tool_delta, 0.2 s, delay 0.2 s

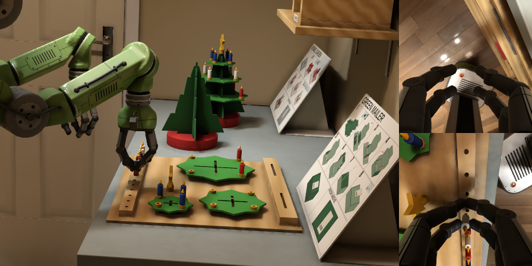R -127 505 1546, 0 100 0, -100 0 0, 0, tips 18 -7 146, 18 6 146, -18 12 147, -18 -13 147. L -323 515 1856, -1 100 0, 79 1 -61, 26, tips 18 21 146, 18 -21 147, -18 -21 147, -18 21 147. Base. Camera 578, 1 26 97, 100 -6 0

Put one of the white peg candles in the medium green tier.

R525428453500500500500t500503499i500497499m500495498r500506498 L500500500500500500501t500499500i500500500m500500500r500500500 B500500500
